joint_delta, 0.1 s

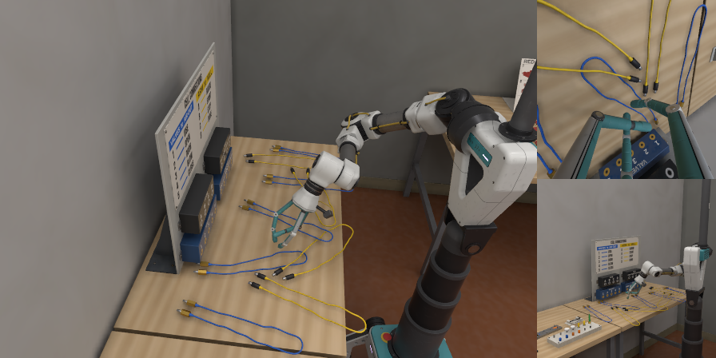R joints 44 45 -69 128 34 -78 50, 545 -77 79, 45 22 -86, 78 37 51, 35, tips 0 41 169, 13 7 199, -13 8 200. Torso joints 450. Base. Camera 672 849 1052, -7 -79 -61, -100 6 3

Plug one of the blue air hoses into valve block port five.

R505539531507510474563499t500500500i500500500m500500500 B500500500
